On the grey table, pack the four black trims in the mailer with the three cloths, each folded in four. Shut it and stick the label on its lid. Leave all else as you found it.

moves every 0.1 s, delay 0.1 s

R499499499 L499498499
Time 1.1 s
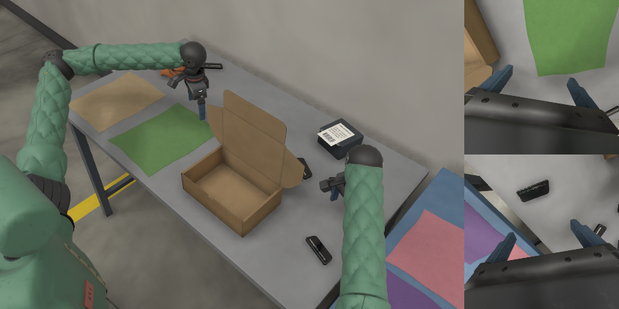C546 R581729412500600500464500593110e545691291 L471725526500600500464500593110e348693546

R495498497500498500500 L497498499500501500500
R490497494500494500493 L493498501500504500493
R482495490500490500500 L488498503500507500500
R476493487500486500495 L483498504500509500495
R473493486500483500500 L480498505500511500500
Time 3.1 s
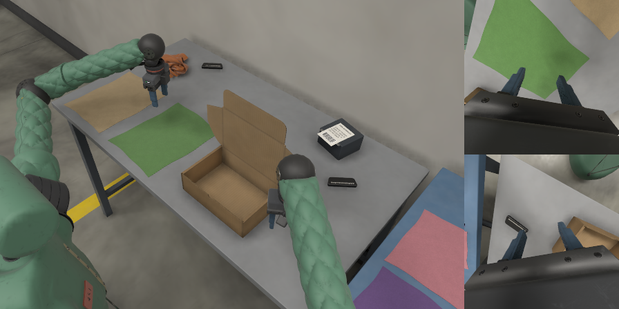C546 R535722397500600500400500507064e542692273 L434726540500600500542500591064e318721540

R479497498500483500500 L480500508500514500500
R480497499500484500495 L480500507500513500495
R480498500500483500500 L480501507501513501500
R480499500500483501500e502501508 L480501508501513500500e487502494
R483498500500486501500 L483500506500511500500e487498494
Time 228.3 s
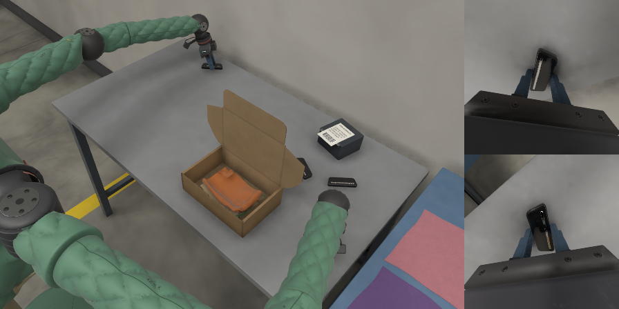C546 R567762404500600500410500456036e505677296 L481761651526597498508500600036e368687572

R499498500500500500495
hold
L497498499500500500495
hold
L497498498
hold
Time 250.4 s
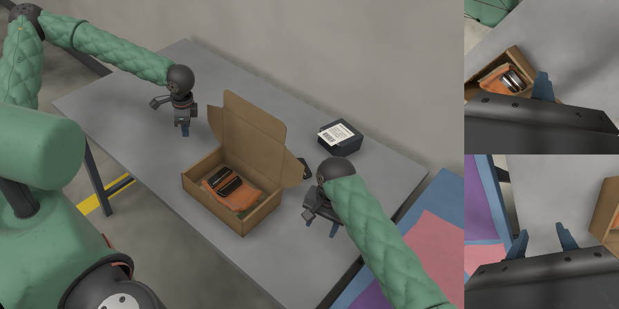C546 R561724397500600500416500555056e583665272 L464721488500600500501500600000e347644529

R515499511500494500500
R523500518500492500500
R530501524500489500500
R531502528500487500500e508500528
R531502529501487499500e507497532 L498499500
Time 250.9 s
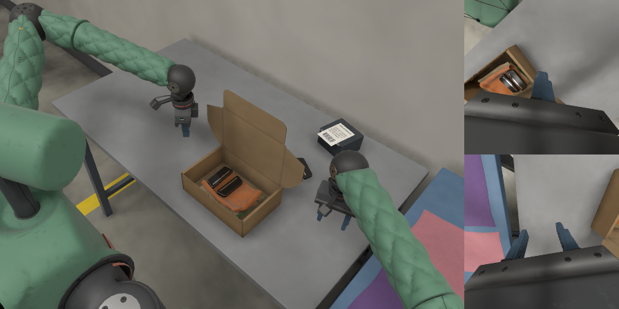C546 R573725406499600499409500542056e585666281 L464721488500600500501500600000e347644529

R529503530501487499500
R528503530500486500500
R525504533500487500500
R520506536500489499500
R514507538501490499500e504501544
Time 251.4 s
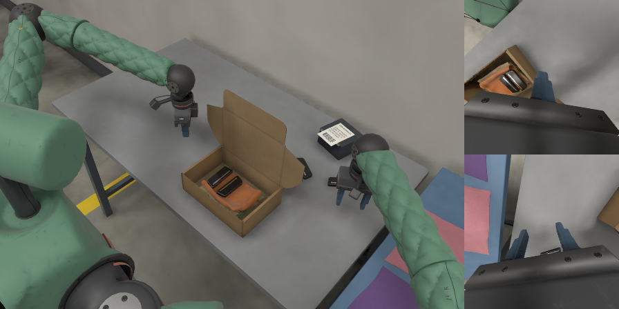C546 R587727421499600500402499520056e588666295 L464721488500600500501500600000e347644529

R510506540501490499500 Le505501501
R505506540500490499500e502504546
R501507541500490499500
R497511540501490500500
R493510540501489500500
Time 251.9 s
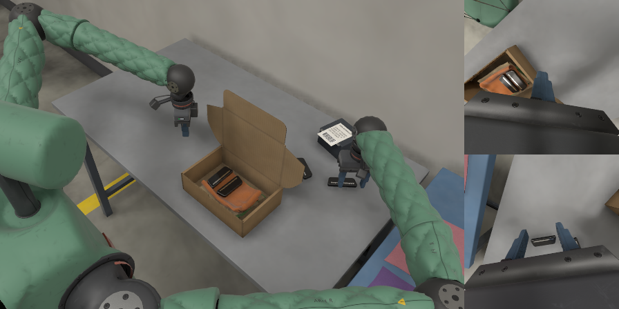C546 R592733446500600500400500499056e589668322 L464722488500600500501500600000e347644529

R487510537500491499500
R480509536500493499500e494505545
R477508535501494500500
R476507534501494500500
R475507532501495500500
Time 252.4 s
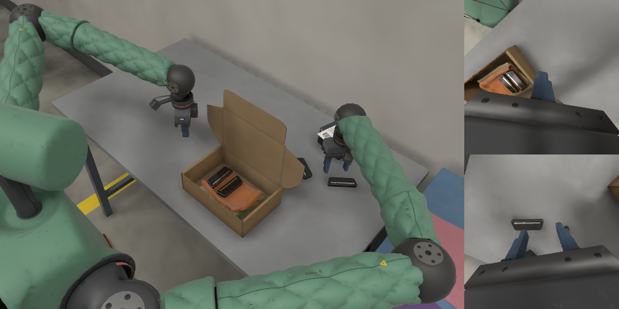C546 R583739467499600500401499483056e586670342 L464722488500600500501500600000e346645529

R474509532500495500500e490509540
R473511530500495499500e488507541
R473513528501495499500e489510538
R479515520501497500500e491513530
R487510513e493508522
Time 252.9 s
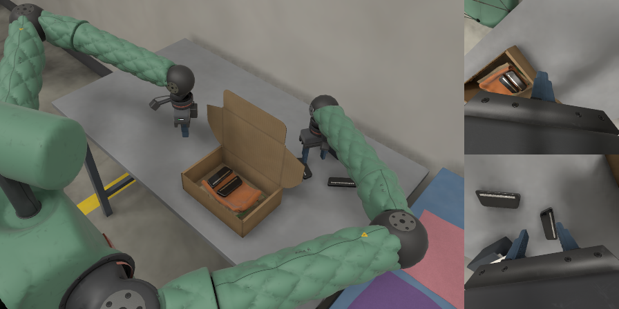C546 R569745484500600500403500474056e582673359 L464721488500600500501500600000e347644529

R494507504500500500500e495509514
hold
hold
hold
hold
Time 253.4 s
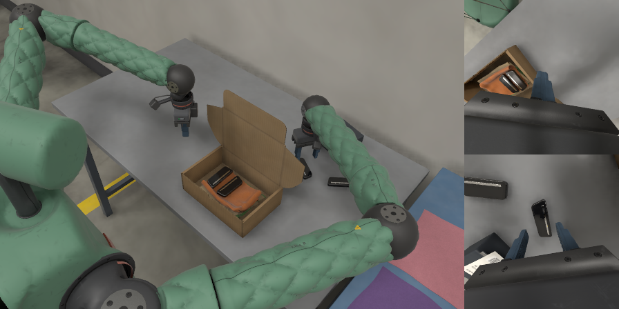C546 R567748486500600500403500474056e581674361 L464721488500600500501500600000e346644529

hold
R501499498
R502499497
hold
hold
hold
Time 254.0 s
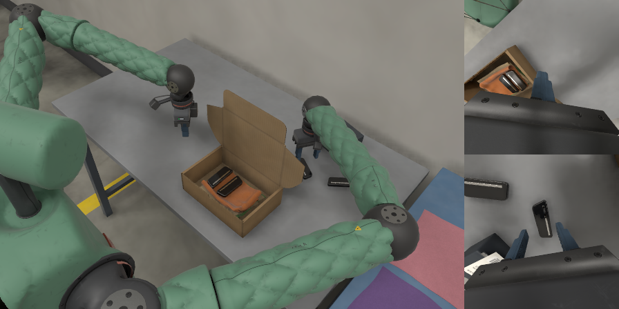C546 R567748486500600500403500474056e581674361 L464722488500600500501500600000e346644529

R499503499
R498508499
R498513500500499500500
R498517501
R498519500
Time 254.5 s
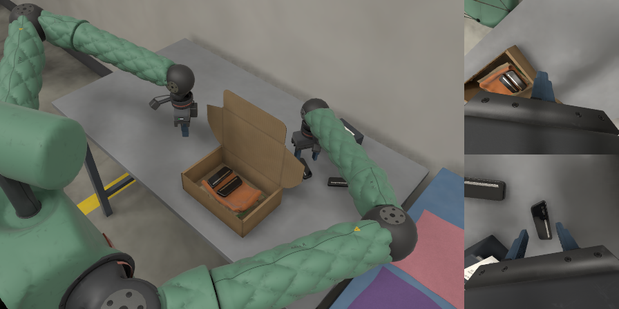C546 R567753486500600500404500473056e581678362 L464721488500600500501500600000e346644529

R499518499
R500515498
R500511498
hold
R500500499
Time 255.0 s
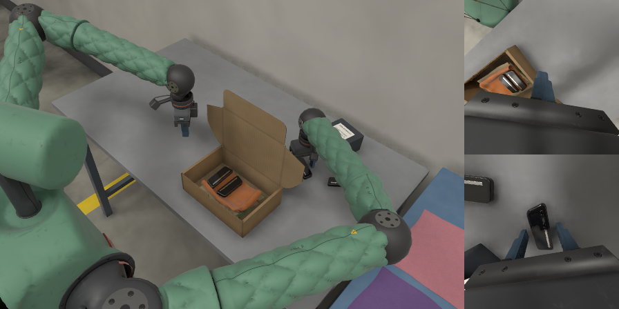C546 R566762486500600500404500473056e580682362 L464722488500600500501500600000e346644529

hold
hold
R500498499501500500495
hold
hold
R500498498500500500495
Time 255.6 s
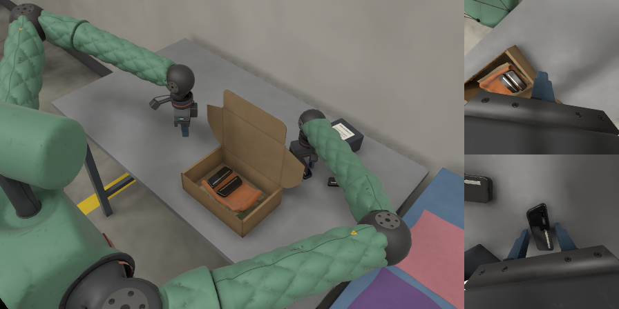C546 R566762487500600500404500473051e580682362 L464722488500600500501500600000e346644529

hold
R500498499500500500495
hold
R499499499500500500495
hold
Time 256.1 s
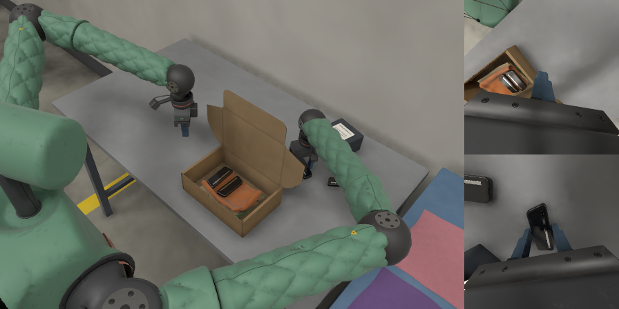C546 R566762487500600500404500473036e580682362 L464722488500600500501500600000e346644529

R500499498500500500495
Re497502507
R500498499500500500495
hold
hold
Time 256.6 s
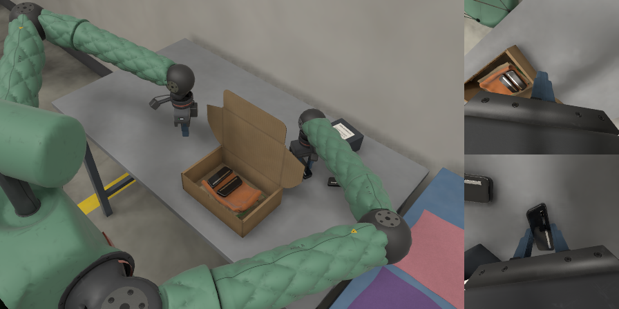C546 R566762487500600500404500473035e580681362 L464722488500600500501500600000e347644529

hold
hold
R500489498
R501479497500501500500
R504469494500502500500
R508464489500504501500e503486494 Le505501501
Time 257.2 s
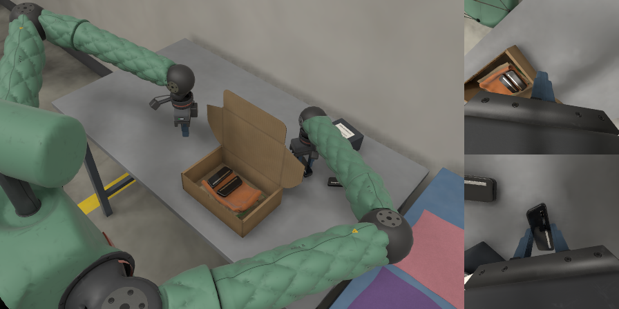C546 R567756486500600500403500474035e581678361 L464722488500600500501500600000e347644529

R513467481500505501500e505486487
R518473474500505500500e507492479
R522479469500505500500e507494476 Le506500501
R523483468500505500500e507495475 Le506505501
R523485468500505500500e506497475
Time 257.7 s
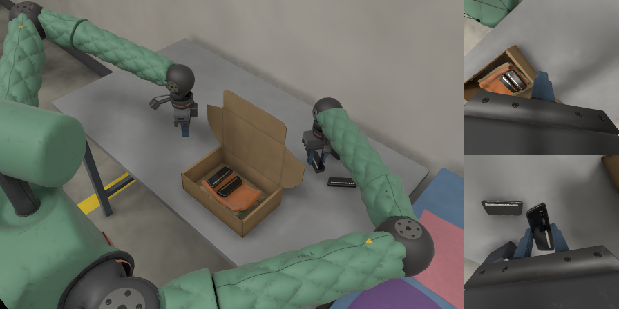C546 R576741474500600500401500483035e586671346 L464722488500600500501500600000e347644529

R523485466500506500500e506498473
R520485466500505500500e505498473
R519486465500506500500e504498474
R515487463499508500500e503497473
R511486460499510500500
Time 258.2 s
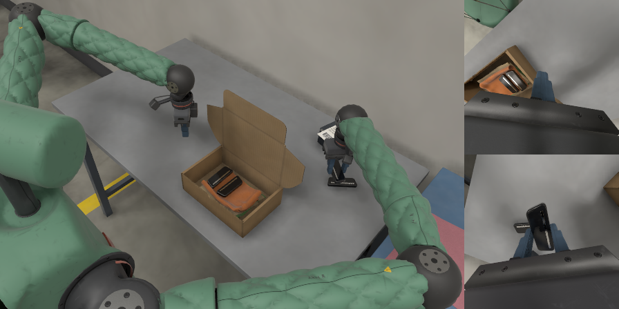C546 R588734455500600500400500495035e589667326 L464722488500600500501500600000e346644529

R505488459500510500500
R500490458500510501500
R495492459500510501500
R491492459500510500500e499499468
R487492460499510500500e498498469
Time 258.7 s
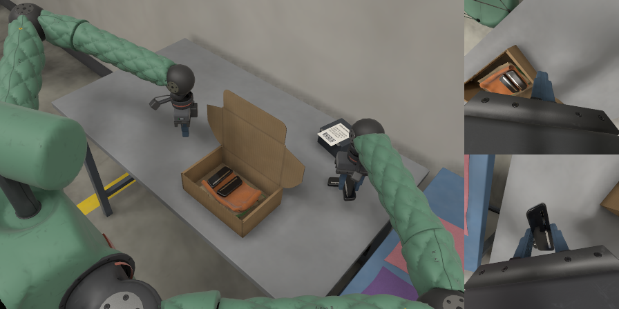C546 R588729433500600501401500514035e589666304 L464721488500600500501500600000e346644529

R483492462499510500500e497499470
R478494466500511500500e496500474
R472492471500512500500
R466493476500513501500
R463493482500512501500
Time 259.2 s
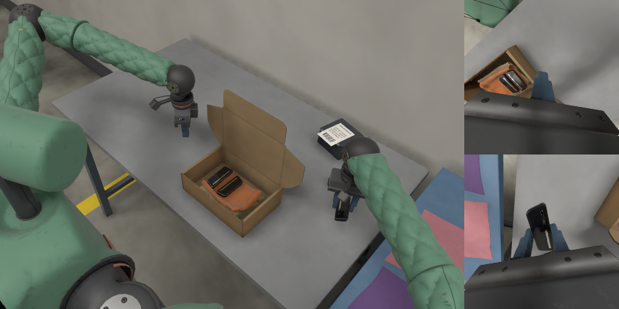C546 R577726414500600501406500535035e586665287 L464721488500600500501500600000e346645529

R460495486499512501500
R459496490499512501500e501497504
R460496498500513500500
R460497507500513500500
R463499516500510500500
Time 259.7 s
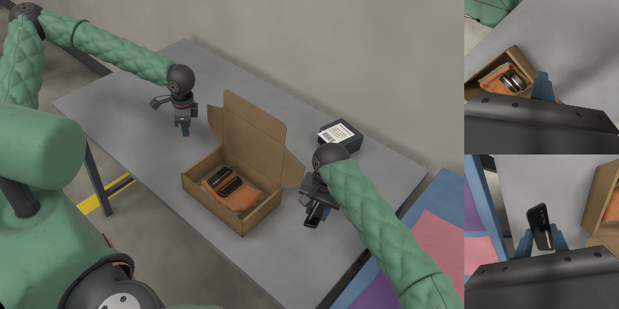C546 R557724409500600501416500554035e586664286 L464721488500600500501500600000e347644529

R466499524500507500500e506496540
R467500527500505501500e505496544
R467500527500504501500e503498547
R468501527500504500500e502499547
R469502527500504500500e501501546
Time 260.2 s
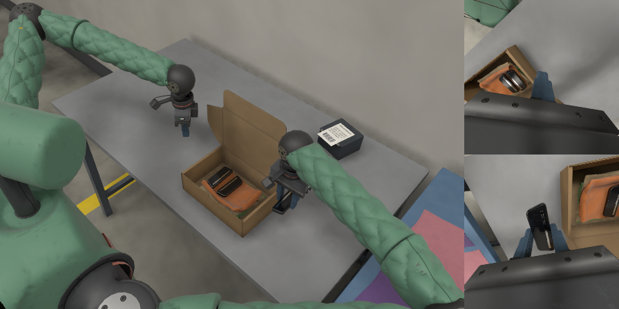C546 R537725423500600500425500566035e589661311 L464722488500600500501500600000e347644529

R470502527501504500500e499501545
R470503528501503500500e497502547
R470505528e496505547
R470508528e494505547
R473512527
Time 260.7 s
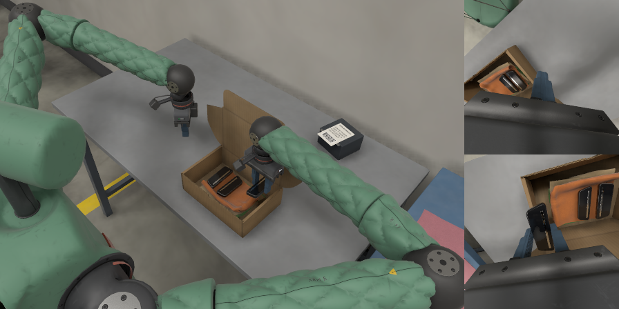C546 R522727438500600500429500570035e588661331 L464721488500600500501500600000e347644529

R474516526
R480523520
R486530514
R493528507e497517515
R498520502
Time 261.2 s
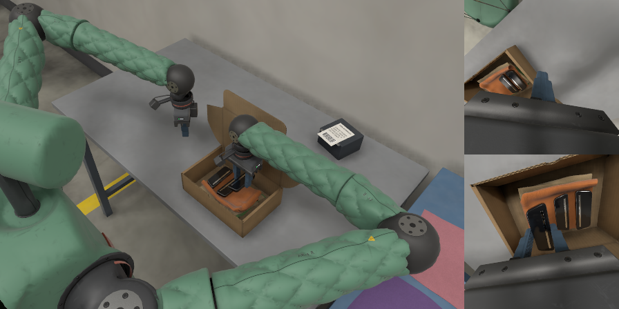C546 R509741451500600500429500570035e584668351 L464722488500600500501500600000e347644529

R500510499
hold
R500498499
R500498499500501500500
hold
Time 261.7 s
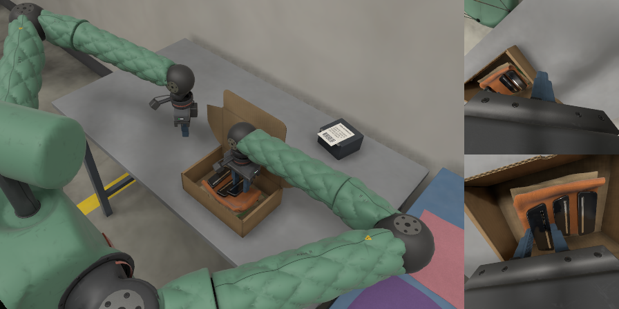C546 R509745451500600500429500570035e584670352 L464721488500600500501500600000e347644529

R500499499
hold
R500502499
R501505498
R502510498500499500500
R502513499
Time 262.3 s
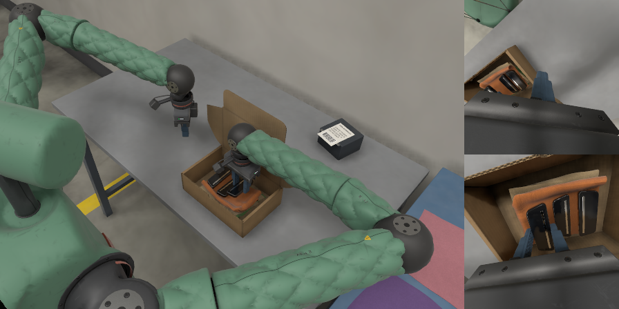C546 R509747451500600500429500570035e584672352 L464722488500600500501500600000e347644529

R501515499
R501515498
R501511498
R500508499
hold
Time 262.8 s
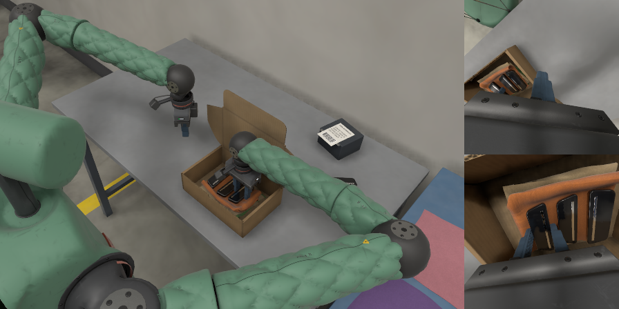C546 R510755451500600500429500570035e584676352 L464722488500600500501500600000e347644529

hold
hold
R500499498500500500510
R500499498500500500506
hold
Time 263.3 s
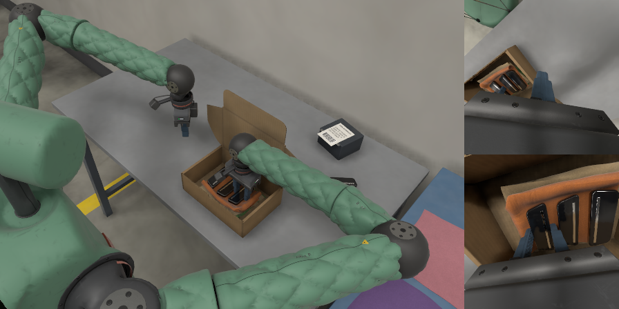C546 R510755451500600500429500570045e584676352 L464722488500600500501500600000e347644529

hold
hold
hold
R499489499e499493504
R499478498
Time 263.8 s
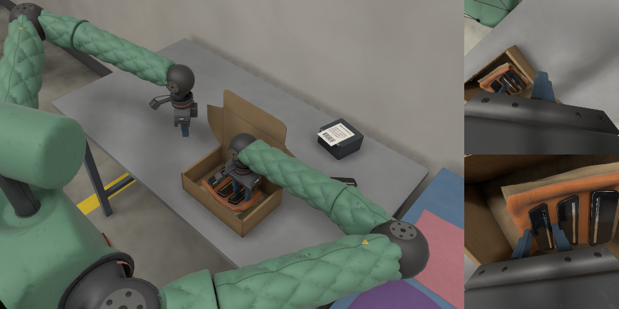C546 R510754451500600500429500570041e584675352 L464722488500600500501500600000e347644529

R500466496501500499500
R502459493501500499504
R507458488
R513461482500500500506e504482479
R520470476e505486471
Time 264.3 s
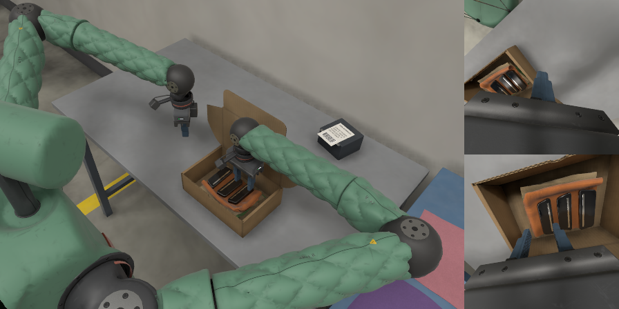C546 R513734447501600501428500570047e586664344 L464721488500600500501500600000e347644529

R527478471e507492461
R529486469e507499458
R530489469499501500504e506501458
R532492468e504502457
R533494468500502500500e502502455
